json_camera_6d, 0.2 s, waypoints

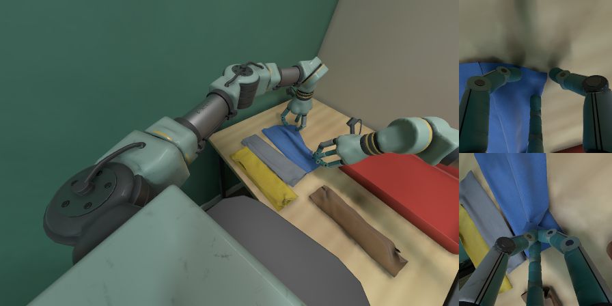R 317 9 551, -37 20 91, 67 74 11, 0, tips 0 -2 147, 5 7 147, -9 4 143. L 295 -134 704, 10 55 83, 67 -66 35, 44, tips 0 30 147, 26 -15 147, -26 -15 147. Base. Camera 482, 0 -64 -77
{"right": {"position": [0.317, 0.009, 0.551], "rotation": [0.644, -0.646, 0.409, 0.667, 0.736, 0.113], "gripper": 0.000, "thumb": [0.000, -0.002, 0.147], "index": [0.005, 0.007, 0.147], "middle": [-0.009, 0.004, 0.143]}, "left": {"position": [0.295, -0.134, 0.704], "rotation": [-0.739, -0.517, 0.431, 0.666, -0.656, 0.355], "gripper": 0.044, "thumb": [0.000, 0.030, 0.147], "index": [0.026, -0.015, 0.147], "middle": [-0.026, -0.015, 0.147]}, "base": [0.000, 0.000, 0.000]}

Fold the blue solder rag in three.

{"right": {"position": [0.317, 0.009, 0.551], "rotation": [0.644, -0.647, 0.409, 0.668, 0.736, 0.112], "gripper": 0.001, "thumb": [0.000, 0.010, 0.140], "index": [-0.009, -0.005, 0.137], "middle": [-0.004, 0.003, 0.141]}, "left": {"position": [0.295, -0.130, 0.709], "rotation": [-0.739, -0.518, 0.431, 0.666, -0.657, 0.353], "gripper": 0.044, "thumb": [0.000, 0.030, 0.147], "index": [0.026, -0.015, 0.147], "middle": [-0.026, -0.015, 0.147]}, "base": [0.000, 0.000, 0.000]}
